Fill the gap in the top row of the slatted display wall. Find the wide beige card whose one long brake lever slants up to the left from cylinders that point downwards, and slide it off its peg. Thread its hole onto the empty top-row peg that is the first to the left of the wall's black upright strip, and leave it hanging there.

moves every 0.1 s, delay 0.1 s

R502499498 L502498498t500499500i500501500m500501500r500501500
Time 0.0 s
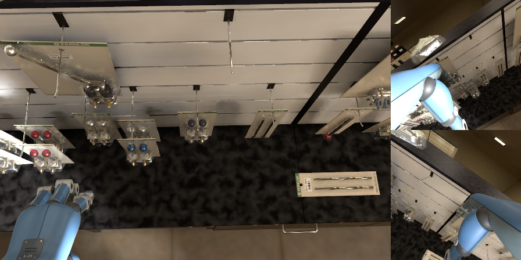C572 R609700310500600500499500600153t526483696i537667699m507668700r478668694e707612223 L442708262500600500501500400154t526517696i537333699m507332700r478331694e535607216

R504498499 L502498501500500501500t500491502i500509501m500509500r500509500
R507498499 L503499505501500502500t500488501i500513501m500512500r500512500
R513498499 L506501513501501505500t500485501i500513500m500512500r500512500
R519499499 L509502521502501508500t500488500i500512500m500512500r500512500
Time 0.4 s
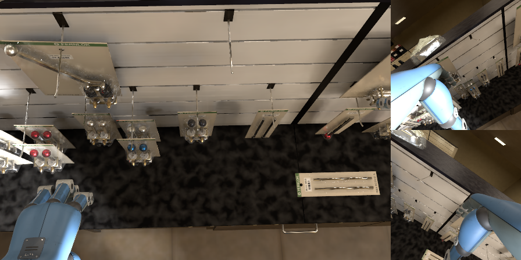C572 R610700310500600500499500600153t526483696i537667699m507668700r478668694e708612223 L442709263499600500501500400137t527506698i537345700m507343700r478342694e536607216

R527499499 L512504531502501512500t500488500i500512500m500512500r500512500
R535499499 L515507540503501516500t500488500i500513500m500512500r500512500
R541498500 L516509547504502518500t500488500i500512500m500512500r500512500
R545498499 L518510551504503520500t500489500i500512500m500512500r500512500
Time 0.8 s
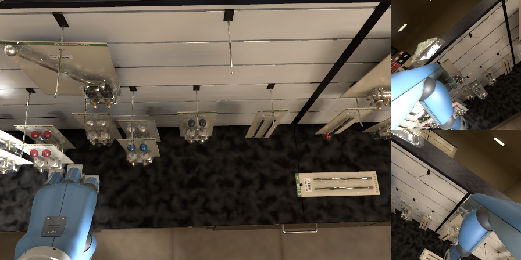C572 R618700310500600500499500600153t526483696i537667699m507668700r478668694e714612222 L445711274486599503499503400105t527490698i537362700m507358700r478358694e545609220

R546498500 L517511552505503521500t500490500i500512500m500512500r500512500
R546498499 L517511553505503521500t500491500i500511500m500512500r500512500
R546498499 L516512553505502521500t500491500i500505500m500510500r500505500
R546498499 L516512554505502521500t500493500i500503500m500505500r500505500e539528519
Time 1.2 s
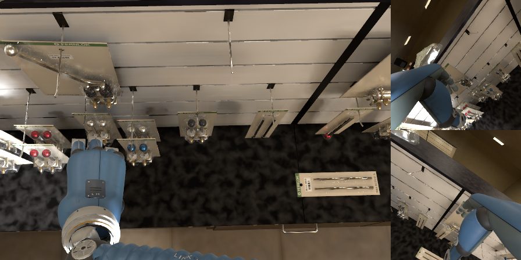C572 R633700310499600500499500600153t526483696i537667699m507668700r478668694e727614218 L449714292464593508495507400077t527478698i537376700m507374700r478373694e561615226

R547499499 L517513554505503521500t500498500m500503500r500504500e530519511
R548499500 L518513554505503521500t500502500m500501500r500503500e521512505
R547499500 L517512553506503521500t500497500i500504500m500502500e517513507
R544498500 L517511553506503521500t499500500i500501500m500501500e519523513
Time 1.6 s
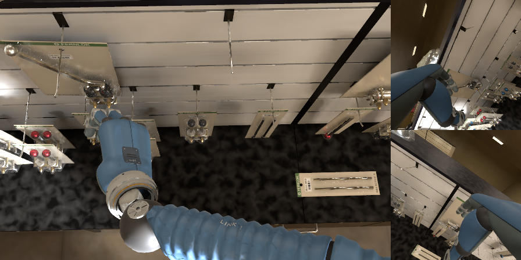C572 R649700310499600500499500600153t526483696i537667699m507668700r478668694e740616214 L453719311444582513491510401071t527475698i537378700m507378700r478377694e572621229

R540498499 L517512553506503521500t500494500i500502500m500501500e522535521
R534499499 L516513554505503520500t500499500i500498500m500499500e526547527
R525499499 L516514553505503520500e528556530
R517499499 L515514551505504520500e524557529
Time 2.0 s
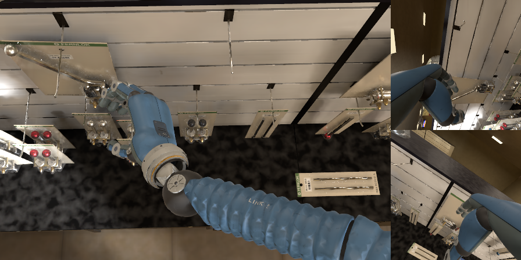C572 R662699310499600500499500600153t526483696i537667699m507668700r478668694e750620209 L457722330427566519487513402066t527471698i537379700m507379700r478377694e579629233

R509499499 L514514550505504520500t500501500e516551525
R504498498 L513514549505504520500e508547523
L512514549504503519500e502545522
L512515550504503520500e499549523
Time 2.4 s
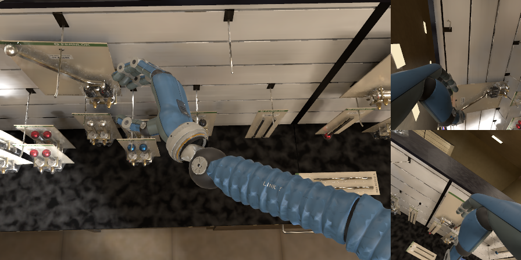C572 R665700310500600500499500600153t526483696i537667699m507668700r478668694e754621208 L461726347415548524481514403068t526472698i537378700m507378700r478377694e586644240

L513515552505503520500e497555524
L513515552505504521500e496561524
L511514549505504520500e495566523
L510512542504504518500e492561520
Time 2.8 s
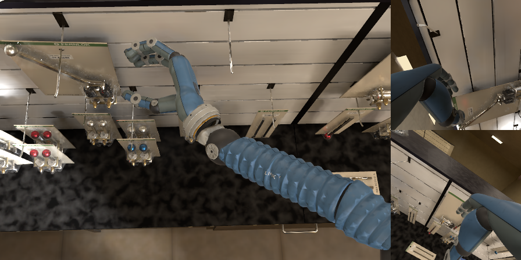C572 R665700310500600500499500600153t526483696i537667699m507668700r478668694e753621207 L465730365408527527476514404068t526472698i537378700m507378700r478377694e587659247

L508509534504504514500e490550515
L506506524503503511500e487535511
L503503514502503507500e486523509
L501501506e487514507
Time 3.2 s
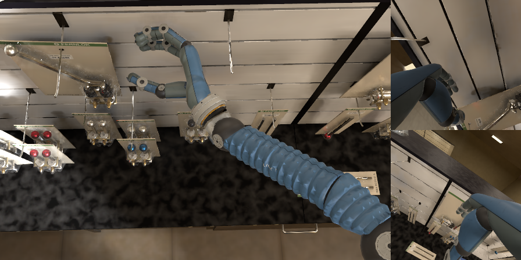C572 R665700310500600500499500600153t526483696i537667699m507668700r478668694e753621207 L468733377405512529472513405068t526472698i537378700m507378700r478377694e586675251

L500499502e490509505
Le492508504
hold
hold
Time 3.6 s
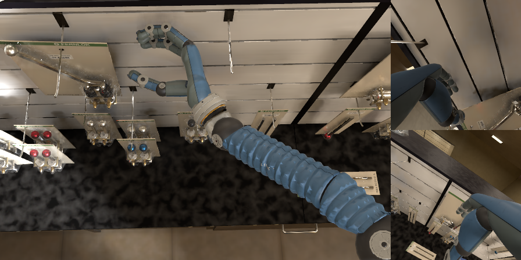C572 R665699310500600500499500600153t526483696i537667699m507668700r478668694e753621207 L468733379405509531470513405068t526472698i537378700m507378700r478377694e585677252

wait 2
L499497497
R499497497 L498496496
L498496495
R499497497
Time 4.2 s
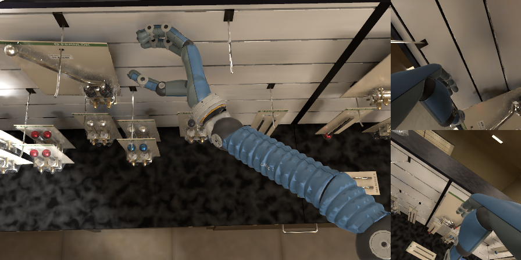C572 R665700310500600500499500600153t526483696i537667699m507668700r478668694e753621207 L468733379406509531470513406068t526472698i537378700m507378700r478377694e585676252

hold
L499498498
hold
hold
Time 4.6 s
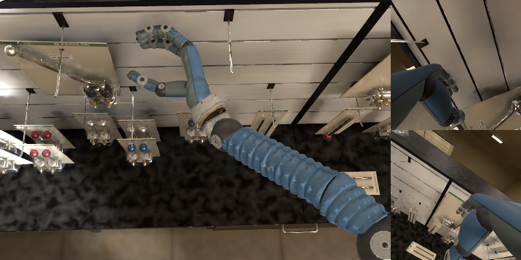C572 R665699310500600500499500600153t526483696i537667699m507668700r478668694e753621207 L468733378406509531470513406068t526472698i537378700m507378700r478377694e585676252

L495498499t500496500i500504500m500504500r500504500e488505505
L490498500t500488500i500512500m500512500r500512500e481501506
L481498502t500488500i500512500m500512500r500512500e470497508
L473499504t500489500i500512500m500512500r500512500e459495510
L467499506t500490500i500512500m500512500r500512500e451495511
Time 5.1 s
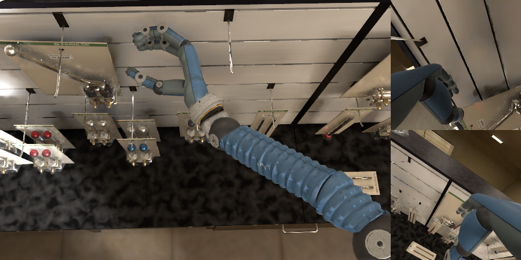C572 R665699310500600500499500600153t526483696i537667699m507668700r478668694e753621207 L466733379405509531470513405048t526462698i537389700m507388700r478387694e582675253

L463499506t500491500i500505500m500505500r500505500e451499510
L462499505t500496500i500505500m500505500r500505500e454506510
L462499503500501500500t500501500i500501500m500501500e458511509
L463500502t500496498i500505499m500503499
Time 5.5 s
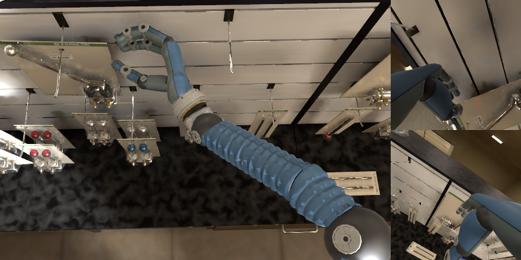C572 R665699310500600500499500600153t526483696i537667699m507668700r478668694e753621207 L454733382405509530471513405028t527452698i537398700m507398700r478397694e568672256

L464501501t500498500i500501500m500501500
L466501500t500495499i500503499m500501499
L468500500t500500501i500502500m500502500r500504500
L472499499t500497500i500504500m500504500r500505500
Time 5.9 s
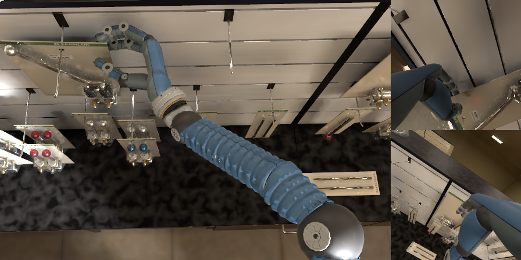C572 R665699310500600500499500600153t526483696i537667699m507668700r478668694e754621207 L442734383405509530471513405023t527450698i537401699m507400699r478399694e558674257

L476499499t500497501r500505500
L483499498t500496500i500504500m500504500r500505500
L489498498t499496500i500504500m500504500r500501500
Lt499495500i500504500m500504500
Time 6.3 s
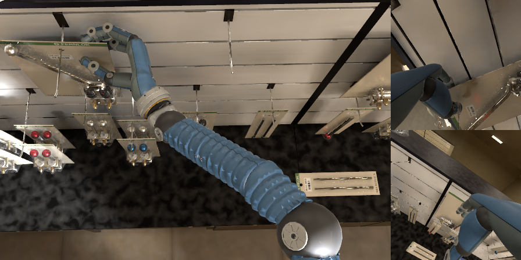C572 R665699310500600500499500600153t526483696i537667699m507668700r478668694e753621207 L433734384405509531471513405015t527446698i537406699m507405699r478405694e550676258

Lt500495500i500504500m500504500
Lt500495500i500499500m500505500
Lt500495500m500505500
Lt500495500m500499500
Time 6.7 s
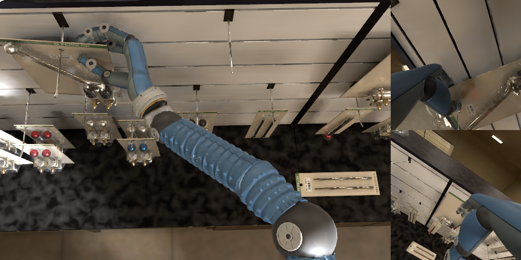C572 R665699310500600500499500600153t526483696i537667699m507668700r478668694e753621207 L432734384405509531470513405005t527440698i537409700m507410700r478405694e548676258

Lt500499500i501500500m500501500r500501500
Lt501490496i500507498m500504498r500502499
Lt502480492i499513496m500508497r500504499
Lt503473489i499515495m501510496r500504499
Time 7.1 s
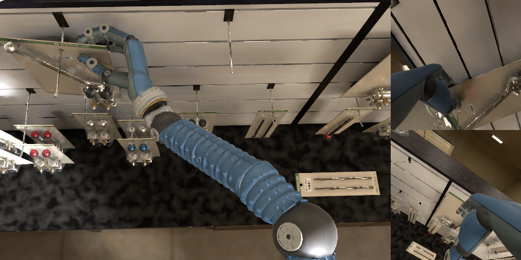C572 R665699310500600500499500600153t526483696i537667699m507668700r478668694e753621207 L432734384405509531470513405001t527437698i537409699m507411700r478406694e548676258

L501498498m501510496
Li500513495r500502499
Lt503475490r500502499
L503498498
